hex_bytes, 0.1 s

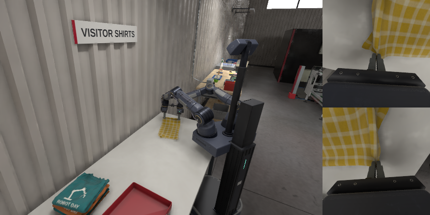R 223 829 1668, 0 100 -5, 18 5 98, 3. L 68 829 1691, -1 100 -6, -18 -6 -98, 3. Base. Camera 889, 2 39 92, 100 -4 0

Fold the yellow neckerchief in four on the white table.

7FD806813800800800F2D8057F8816800800800F1C800800800
